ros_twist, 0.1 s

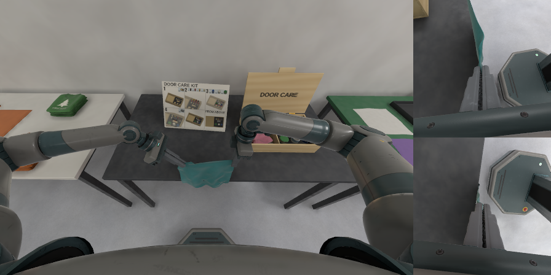R 444 -123 177, -11 9 -99, -99 1 11, 2. L 446 110 169, -9 -64 -76, -100 6 7, 3. Base. Head 0 52. Camera 131 1 770, 61 0 -79, 0 -100 0

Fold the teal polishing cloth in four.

right_twist: {linear: {x: 0.101, y: -0.003, z: -0.041}, angular: {x: 0.01, y: 0.07, z: 0.00}}
right_gripper: {position: 0.003}
left_twist: {linear: {x: 0.101, y: 0.004, z: -0.038}, angular: {x: -0.02, y: 0.07, z: -0.01}}
left_gripper: {position: 0.004}
cmd_vel: {linear: {x: 0.000, y: 0.000}, angular: {z: 0.00}}
head: {pan: 0.00, tilt: 0.00}
